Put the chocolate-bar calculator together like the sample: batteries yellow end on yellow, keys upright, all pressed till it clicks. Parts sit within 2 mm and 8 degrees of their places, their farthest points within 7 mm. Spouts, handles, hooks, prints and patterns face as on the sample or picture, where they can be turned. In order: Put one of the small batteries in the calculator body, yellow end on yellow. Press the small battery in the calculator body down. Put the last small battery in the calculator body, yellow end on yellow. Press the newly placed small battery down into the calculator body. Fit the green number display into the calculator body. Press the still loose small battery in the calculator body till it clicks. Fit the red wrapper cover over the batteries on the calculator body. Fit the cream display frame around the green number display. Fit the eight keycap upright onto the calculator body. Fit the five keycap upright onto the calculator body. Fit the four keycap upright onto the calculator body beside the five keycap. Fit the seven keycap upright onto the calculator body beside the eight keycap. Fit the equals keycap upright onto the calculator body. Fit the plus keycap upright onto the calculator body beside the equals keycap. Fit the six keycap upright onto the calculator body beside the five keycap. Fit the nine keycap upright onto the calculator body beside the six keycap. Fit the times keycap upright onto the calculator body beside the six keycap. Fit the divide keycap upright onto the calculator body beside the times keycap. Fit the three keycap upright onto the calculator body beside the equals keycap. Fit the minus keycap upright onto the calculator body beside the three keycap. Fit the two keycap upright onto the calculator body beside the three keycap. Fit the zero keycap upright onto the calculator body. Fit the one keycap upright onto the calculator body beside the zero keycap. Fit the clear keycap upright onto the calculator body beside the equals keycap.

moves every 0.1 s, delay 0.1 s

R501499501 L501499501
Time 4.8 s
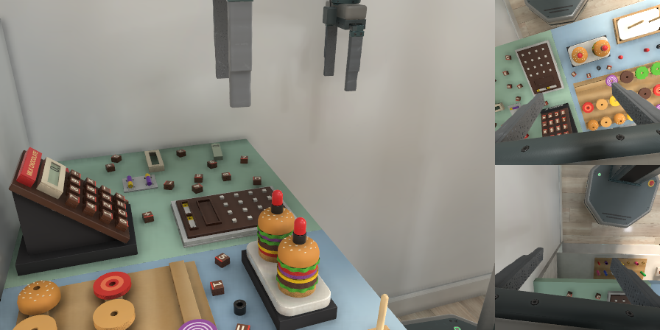C525 R553569508500600500520500402128e526452447 L496542394500600500520500402128e551468329

L507499502
L515499503
L528499505
L539499507
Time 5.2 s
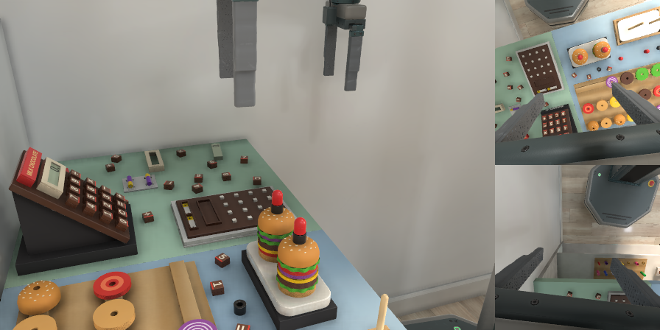C525 R553569508500600500520500402128e526451447 L498542395500600500520500402128e551468328

L543499508
L540499507
L530499506
hold
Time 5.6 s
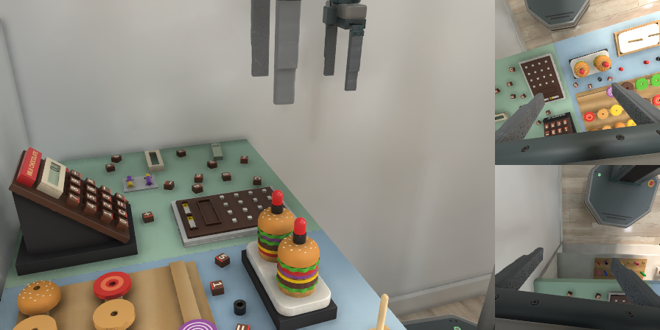C525 R553569508500600500520500402128e526451447 L510542397500600500520500402128e554468325

hold
hold
L502499501
hold
hold
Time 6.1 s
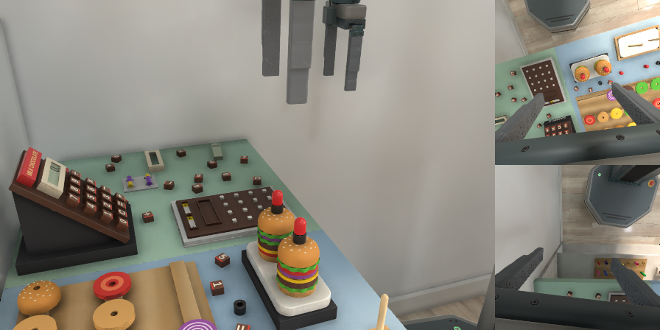C525 R553569508500600500520500402128e526451447 L513542397500600500520500402128e555469324

B500501498
B500502491
B501504482
B502505473
B502507464
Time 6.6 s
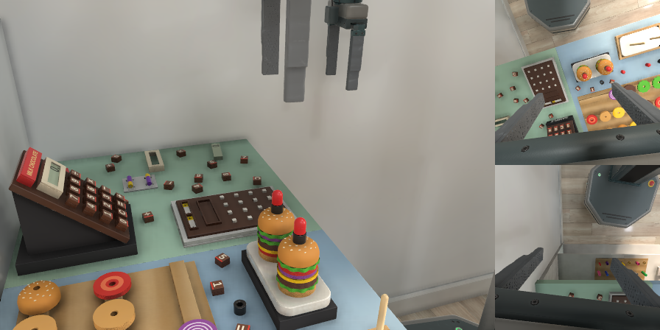C525 R555569510500600500517500402128e526451449 L512542400500600500517500401128e552469325

B502509456
B503511448
B503512441
B504514435
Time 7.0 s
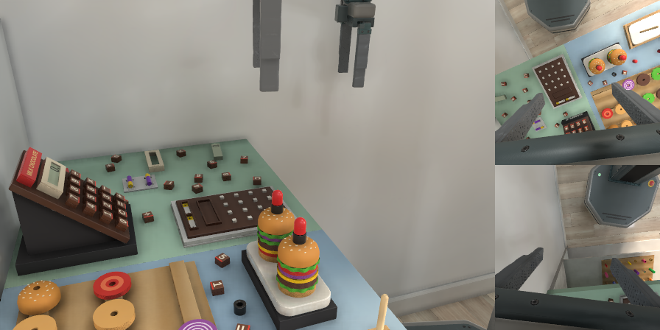C525 R562569517500600500505500400128e527451460 L507542413500600500505500400128e536469334

B504515430
B505515425
R501500500 B505516421
B505517418
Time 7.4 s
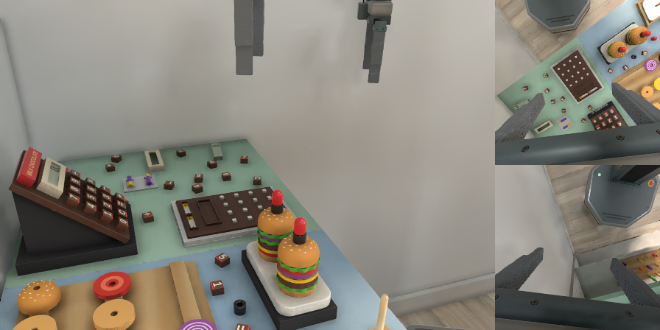C525 R577569526500600500485500401128e531451478 L502542436500600500484500401128e515469352

B505517416
B505517416
B505517416
B505517417
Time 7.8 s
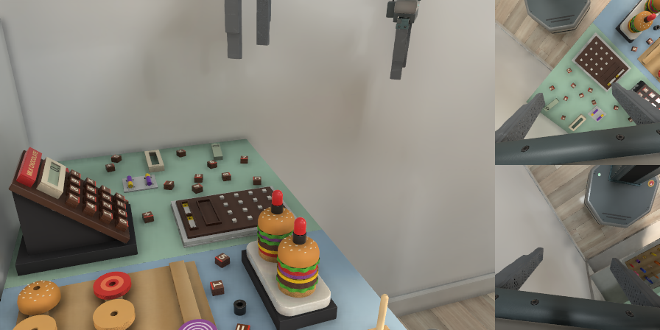C525 R597569533500600500461500408128e540451497 L502542464500600500461500408128e494469380

B505517419
B504516423
B504515427
B504514432
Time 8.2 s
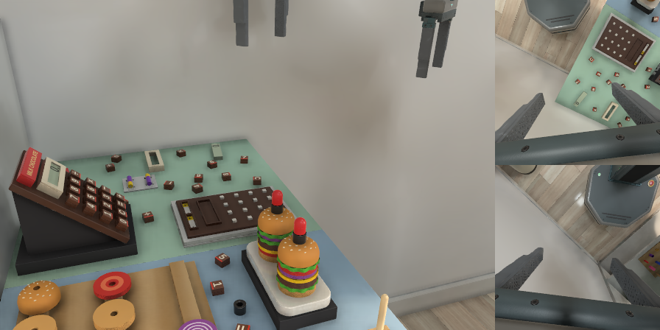C525 R618569535500600500440500420128e554451514 L509542490500600500440500420128e481469410

B504513438
B503511445
B502510453
B502508460
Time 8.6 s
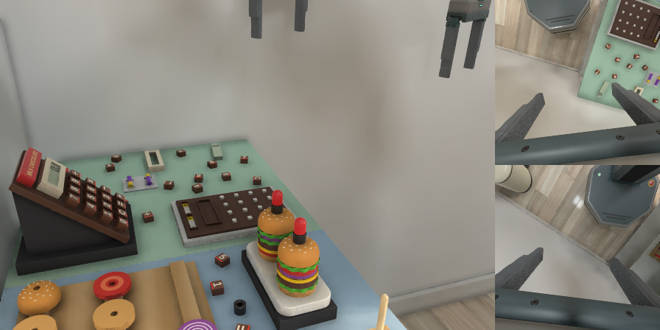C525 R633569533500600500426500432128e567451524 L518542510500600500426500432128e476469436

B502506468
B501505477
B500503487
hold
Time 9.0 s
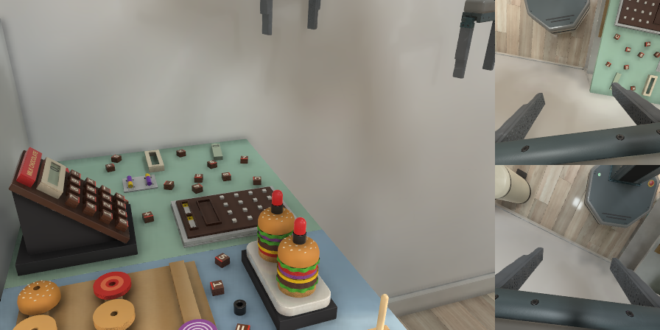C525 R642569531500600500420500440128e574451528 L525542519500600500420500440128e476469450

hold
hold
hold
L490504493500490500460
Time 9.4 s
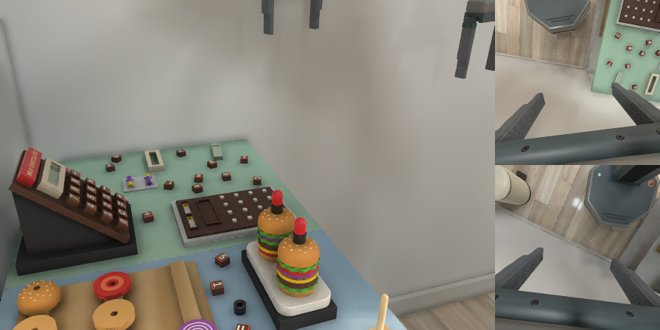C525 R642569530500600500420500441128e575451529 L525542519500600500420500441128e476469451

L477510485500479500460
L459518473500465500460
L445524465500454500460
L437527459500447500460
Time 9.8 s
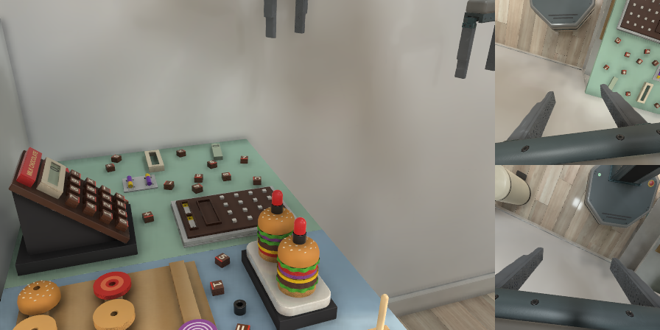C525 R643570531500600500420500440128e575451529 L520544516500600500431500427086e473470445

L434529457500444500465
L433529457500443501500
L433530458500443501500
L433530458500442501500
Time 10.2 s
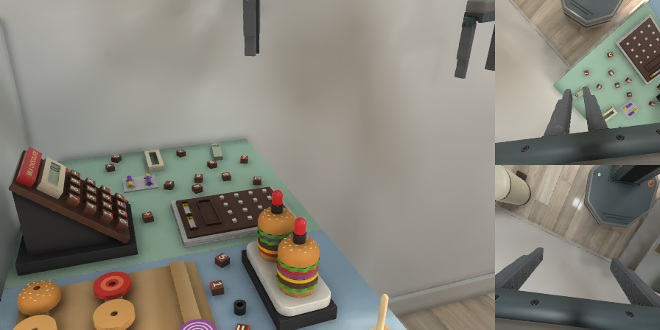C525 R642569530500600500420500440128e575451529 L499554503501600500483500401021e467475425

L434531458500442500500e493507447
L434532458500442501500
L434533458500443501500
L436537459500443501500
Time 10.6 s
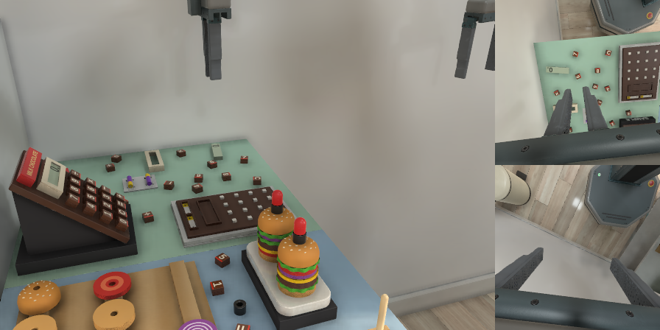C525 R642569531500600500420500440128e575451529 L478564490501600500545500411021e464478407

L438540461500442501500
L441546463500442501500
L446553466500442501500
L455561471500443501500
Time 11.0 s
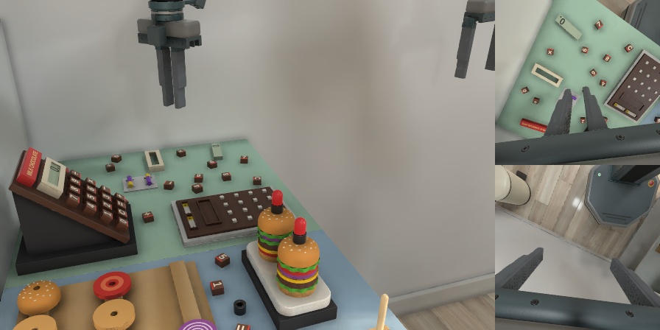C525 R642569530500600500420500440128e575451529 L459576477500600500589500454021e465482396

L467568478500444501500
L480565486500451501500
L491556493500459501500
L498536498501474501500
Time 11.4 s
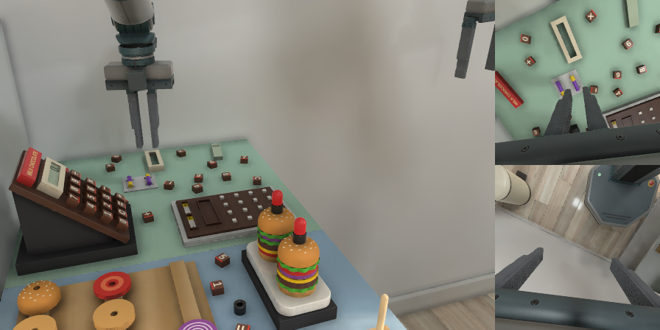C525 R642569530500600500420500440128e575451529 L446597468501600499599499513021e468491395

L501519499501486501500
L502506500
hold
hold
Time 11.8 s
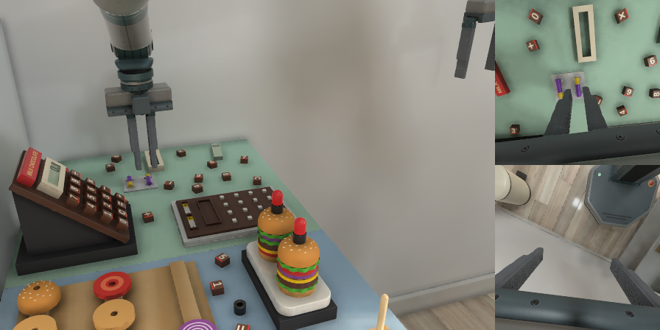C525 R642569531500600500420500440128e575451529 L445606468500600500593500536021e470496397

hold
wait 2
L502498500
L503497500
hold
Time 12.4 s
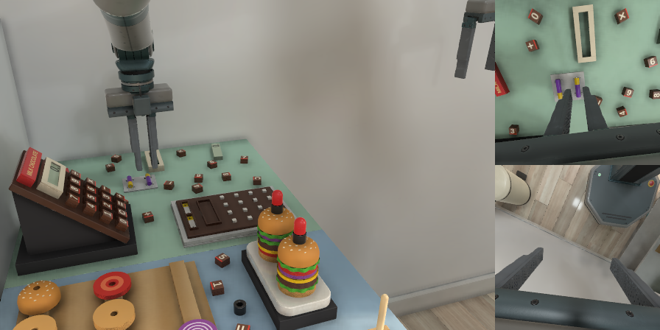C525 R642569531500600500420500440128e575451529 L445606468500600500593500536021e470496397

hold
hold
L501508500499502500500
L500518501499504500500
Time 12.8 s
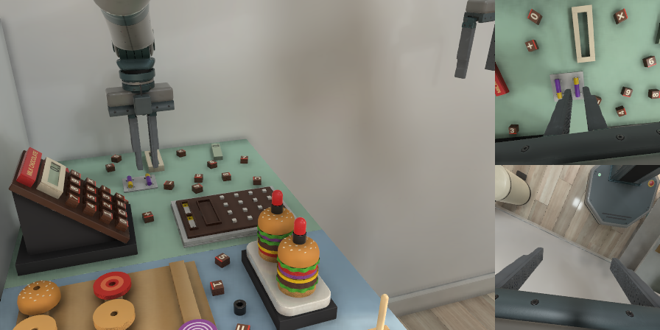C525 R642569531500600500420500440128e575451529 L445606468500600500593500536021e470496397

L500523501
L500521501e505510516
L501513500500501501500e503506511
L501506500
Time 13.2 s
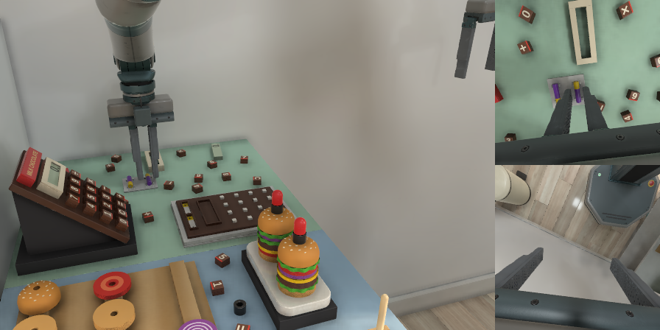C525 R642569531500600500420500440128e575451529 L445613468500600499595500532021e471500401

hold
hold
hold
L501499500500500500479
hold
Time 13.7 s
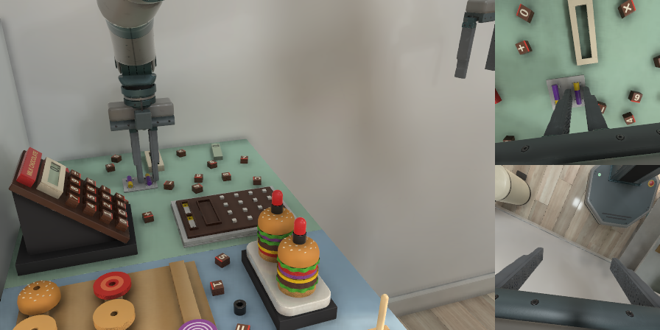C525 R642569530500600500420500440128e575451529 L445614468500600499595500532021e471500402

hold
hold
L501494500
L501485500
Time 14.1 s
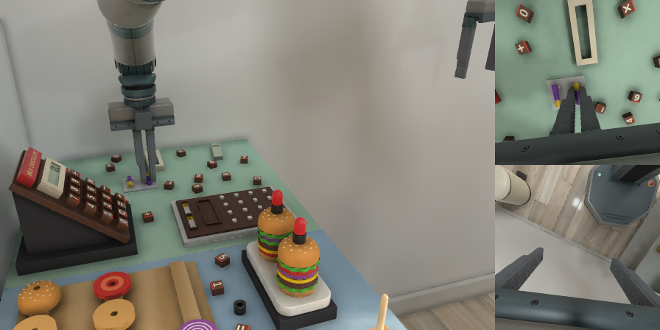C525 R642569531500600500420500440128e575451529 L445614468500600499595500532009e471500402

L506477494
L514472483
L523474470
L532479458
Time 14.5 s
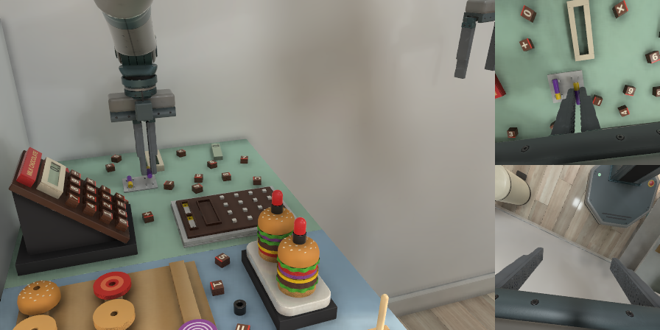C525 R642569531500600500420500440128e575451529 L447608466499600499595501532009e470497398

L538485450500499499500
L542490446
L542494445
L543498445
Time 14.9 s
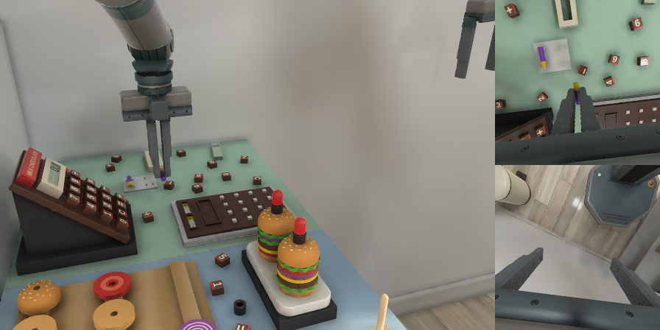C525 R642569530500600500420500440128e575451529 L458603451499600500594501533009e469491382

L539502450
L533507458
L524509471500499500500
L515507483
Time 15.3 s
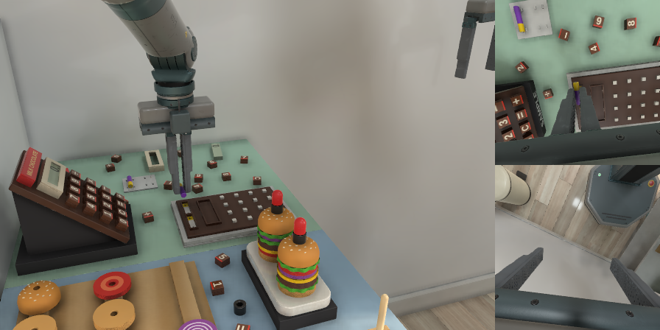C525 R642569530500600500420500440128e575451529 L470604436500600500594500533009e471487369

hold
hold
hold
hold
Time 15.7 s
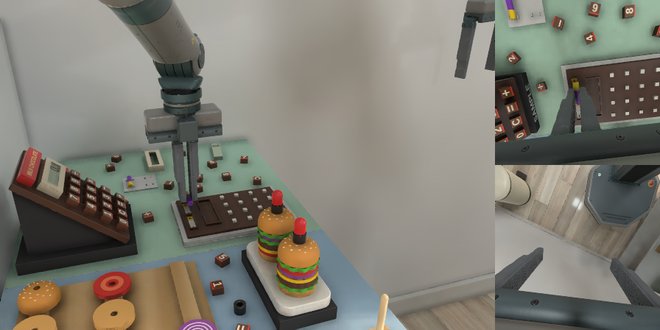C525 R642569531500600500420500440128e575451529 L472606434500600500594500534009e472487366

hold
hold
hold
L500499499
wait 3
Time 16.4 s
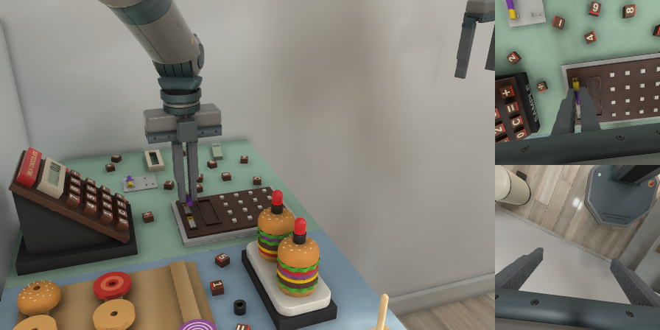C525 R642569531500600500420500440128e575451529 L472606433500600500594500534009e472487366

hold
L500500501501501500500
L499501501501502500500
L498502502503502501500
L499503502505502501500
L500504501507501502500
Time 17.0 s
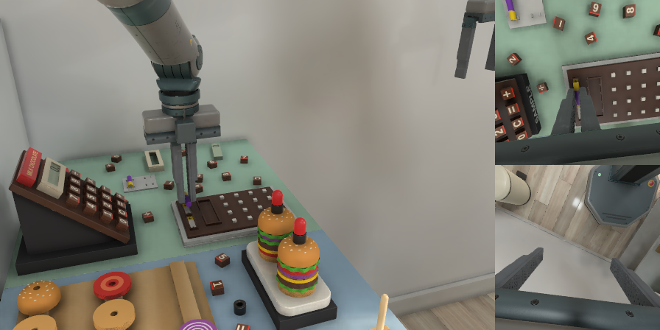C525 R642569531500600500420500440128e575451529 L472607434500600501595500532009e472487366

L501505501508500502500
L502505500506500502500
L501505500
L501503499
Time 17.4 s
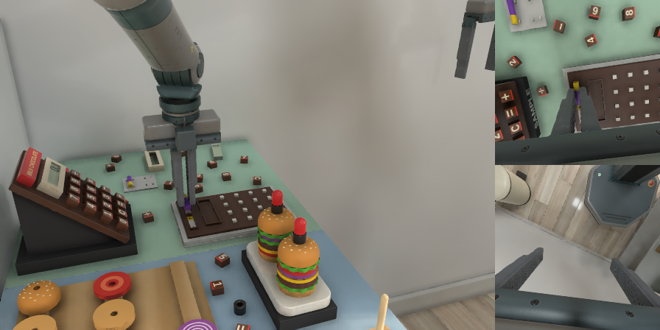C525 R642569530500600500420500440128e575451529 L471608434498600508595500532009e473487363

L502502498
L502500497
L503499496
L502499497496500499500
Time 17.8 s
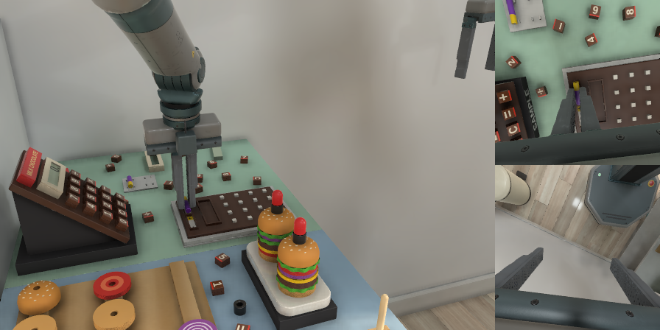C525 R642569531500600500420500440128e575451529 L471610434497600509595500532009e473487363

L502500499493500498500e496504516
L501500500491500497500
L501500500493500498500
L501501501
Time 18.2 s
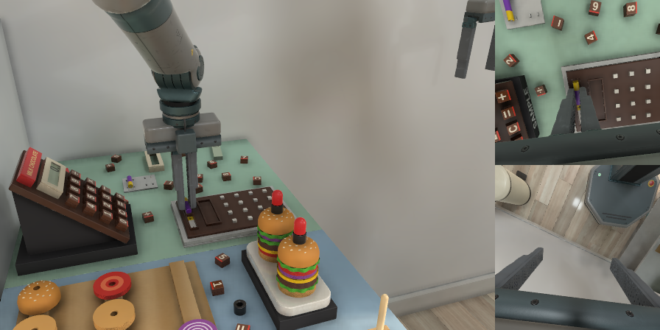C525 R642569530500600500420500441128e575451529 L472610433499600504595500532009e472488366

L501501500
L501501500
hold
hold
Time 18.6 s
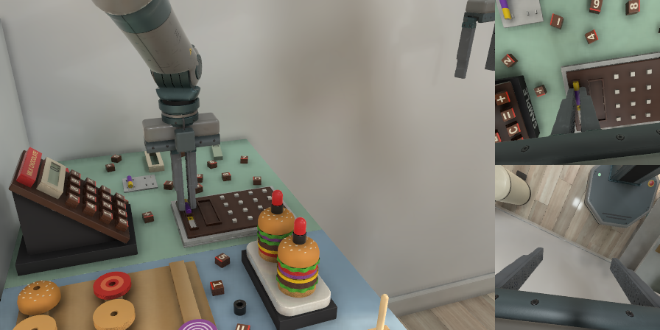C525 R642569530500600500420500440128e575451529 L472610434500600501595500531009e472488368

hold
L501500500500500500510
hold
hold
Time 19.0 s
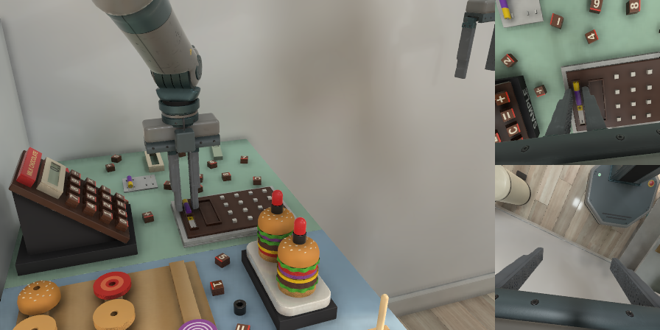C525 R642569531500600500420500440128e575451529 L471611434500600500595500531019e472488368

hold
L502495500
L502490500
L504487502
L510490506
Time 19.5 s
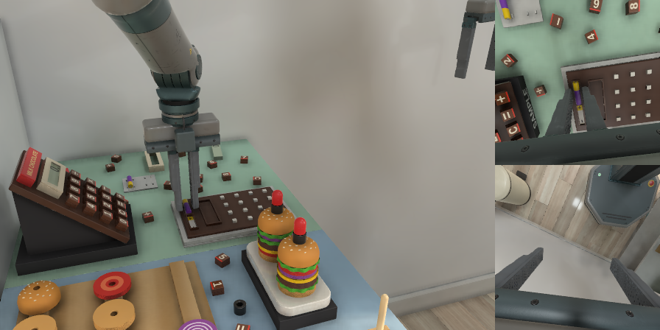C525 R642569531500600500420500440128e575451529 L472610434500600500595500531019e472488368

L513496507
L511502505
L507505500
L505504495
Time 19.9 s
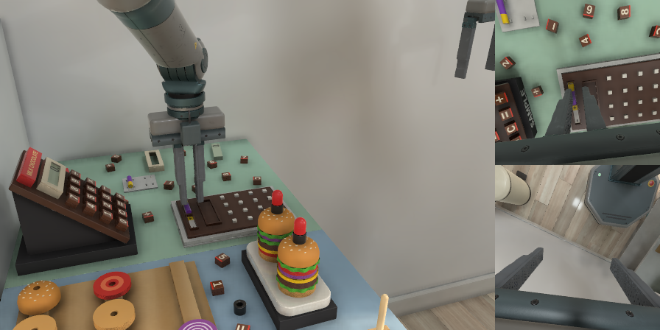C525 R642569530500600500420500440128e575451529 L474608435500600501595500531019e472488368

L505503493
L504506493
hold
L503503496
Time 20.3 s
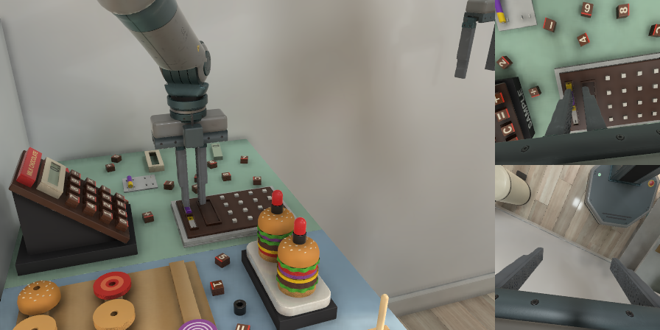C525 R642569531500600500420500441128e575451529 L475609435500600501595500531019e472489368

L503500497
hold
hold
hold
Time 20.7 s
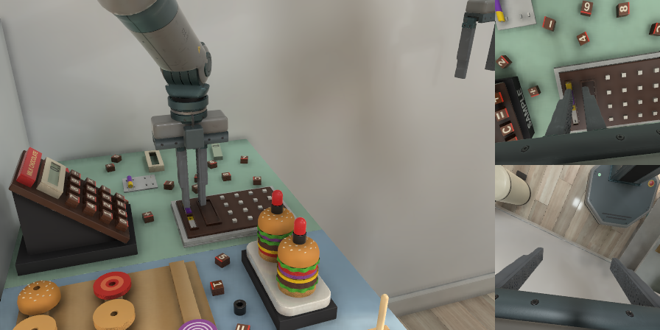C525 R642569531500600500420500440128e575451529 L475609435500600501595500531019e472489367

hold
hold
L502490499500500500503
L499481501
L488474510
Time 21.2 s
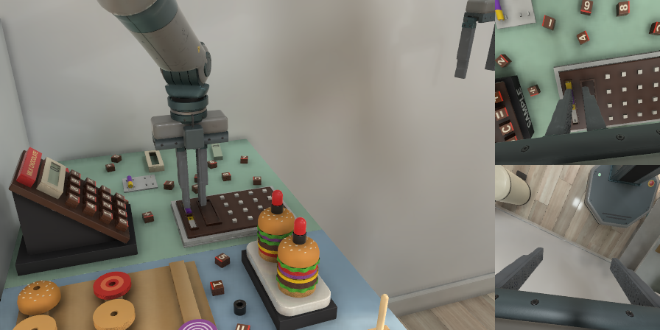C525 R642569531500600500420500440128e575451529 L475609434500600500595500531019e472489367

L475474521
L461480534
L451487543e492505537
L445494547
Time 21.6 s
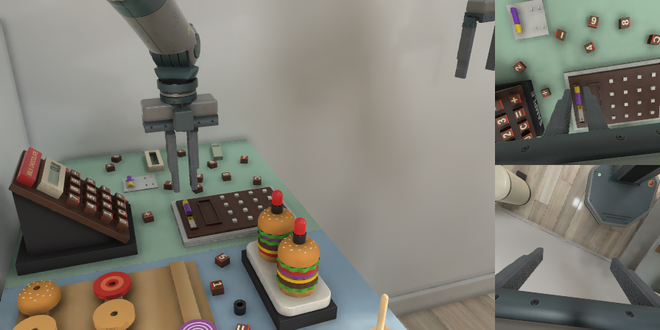C525 R642569530500600500420500440128e575451529 L469602439500600501595500531022e471486369

L442498550
L442501549
L444504548
L453510540
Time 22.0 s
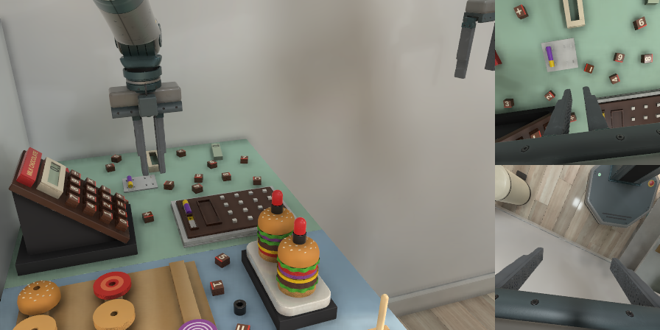C525 R642569531500600500420500440128e575451529 L450601454501600500595499531022e469489383

L464514531
L478512519
hold
hold
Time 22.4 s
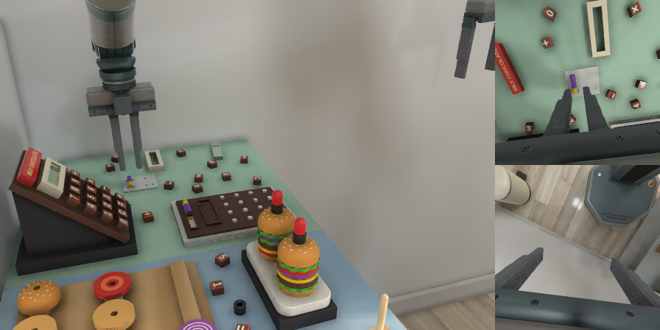C525 R642569531500600500420500440128e575451529 L437605465501600501595499532022e469495398

hold
hold
hold
L501511499499499501500
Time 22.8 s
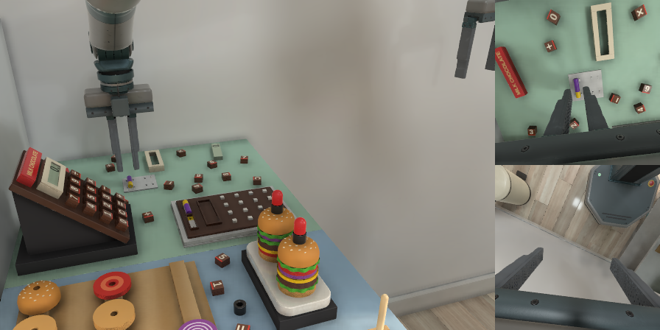C525 R642569530500600500420500440128e575451529 L436606465500600501595500531022e470496399

L501522498
L501527498
L501524499
L501515499
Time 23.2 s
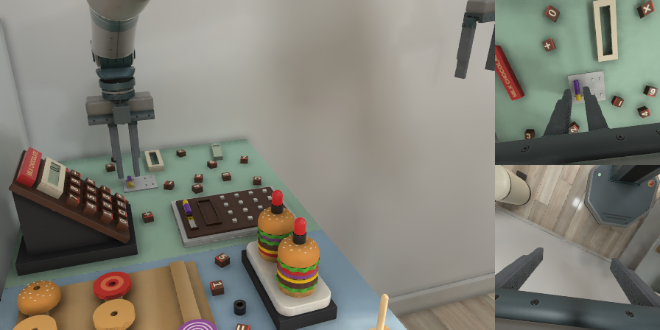C525 R642569531500600500420500440128e575451529 L436611465500600500595500532022e471499401

hold
hold
hold
hold
